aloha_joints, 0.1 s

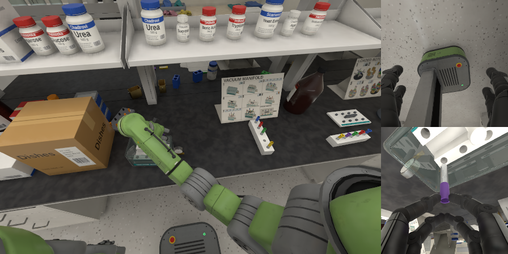R joints -43 16 43 53 100 128 114, 564 63 1083, 45 -34 -83, 61 79 0, 10, tips 18 -12 146, 18 14 146, -18 5 147, -18 -6 147. L joints 84 5 -5 66 147 99 -128, 98 436 694, -7 -28 -96, 97 -26 0, 126, tips 18 74 147, 18 -74 147, -18 -74 147, -18 74 147. Torso joints 844. Base. Head -8 51. Camera 107 -8 1685, 62 -9 -78, -14 -99 0
[1.459, 0.081, -0.090, 1.152, 2.573, 1.725, -2.238, 1.00, 0.018, 0.074, 0.147, 0.018, -0.074, 0.147, -0.018, -0.074, 0.147, -0.018, 0.074, 0.147, -0.747, 0.278, 0.744, 0.931, 1.737, 2.242, 1.988, 0.08, 0.018, -0.012, 0.146, 0.018, 0.014, 0.146, -0.018, 0.005, 0.147, -0.018, -0.006, 0.147, 0.844, 0.000, 0.000, 0.000, -0.141, 0.898]

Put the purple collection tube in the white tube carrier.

[1.457, 0.080, -0.090, 1.152, 2.573, 1.726, -2.236, 1.00, 0.018, 0.074, 0.147, 0.018, -0.074, 0.147, -0.018, -0.074, 0.147, -0.018, 0.074, 0.147, -0.747, 0.276, 0.698, 0.946, 1.776, 2.189, 2.040, 0.00, 0.018, -0.002, 0.142, 0.018, -0.002, 0.140, -0.018, -0.013, 0.138, -0.018, 0.011, 0.138, 0.845, 0.000, 0.000, 0.000, -0.141, 0.898]
